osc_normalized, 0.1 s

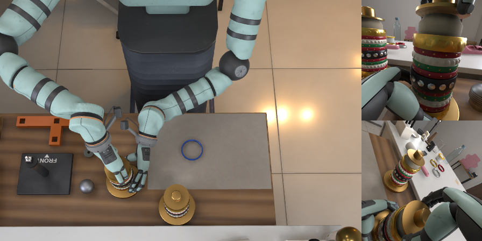R 539 -137 163, -7 -3 -100, 88 47 -8, 58, tips 13 4 104, 18 75 106, 4 75 105. L 533 -130 28, 40 -68 -61, -89 -44 -10, 81, tips 13 7 103, 17 -86 105, 3 -87 105. Base. Camera 848 33 1283, -37 0 -93, 1 100 0

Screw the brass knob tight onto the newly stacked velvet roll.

[0.000, 0.000, 0.000, 0.005, 0.004, -0.298, -0.07, 0.000, 0.000, 0.000, 0.000, 0.000, 0.000, 0.000, 0.000, 0.000, 0.000, 0.000, 0.000, 0.000, 0.000, 0.000, -0.64, 0.000, 0.000, 0.000, 0.000, 0.000, 0.000, 0.000, 0.000, 0.000, 0.000, 0.000, 0.000]
